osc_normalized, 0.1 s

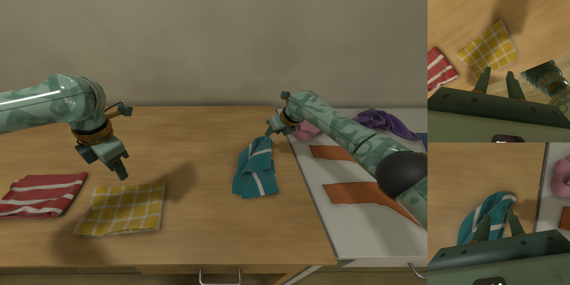R 687 -233 915, 41 14 -90, 33 -94 0, 36. L 422 244 1023, 0 1 -100, -63 -78 0, 35. Base. Head 0 45. Camera 137 0 1408, 71 0 -71, 0 -100 0

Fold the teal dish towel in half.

[-0.026, -0.012, 0.053, -0.015, 0.027, 0.028, 0.34, 0.008, -0.048, -0.018, 0.000, -0.013, -0.024, 0.43, 0.000, 0.000, 0.000, 0.000, 0.000]
